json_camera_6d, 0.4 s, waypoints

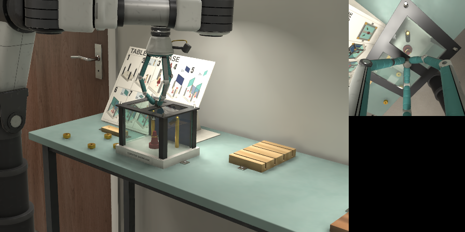R -51 -45 1793, -4 97 24, -58 17 -80, 11, tips 0 -11 198, 10 6 198, -11 7 198. Base. Camera 637, 1 -96 -28
{"arm": {"position": [-0.051, -0.045, 1.793], "rotation": [0.816, 0.174, -0.552, -0.577, 0.172, -0.798], "gripper": 0.011, "thumb": [0.000, -0.011, 0.198], "index": [0.010, 0.006, 0.198], "middle": [-0.011, 0.007, 0.198]}, "base": [0.000, 0.000, 0.000]}

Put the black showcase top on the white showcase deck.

{"arm": {"position": [-0.050, -0.043, 1.795], "rotation": [0.815, 0.173, -0.552, -0.577, 0.173, -0.798], "gripper": 0.009, "thumb": [0.000, -0.012, 0.198], "index": [0.011, 0.006, 0.199], "middle": [-0.012, 0.007, 0.199]}, "base": [0.000, 0.000, 0.000]}
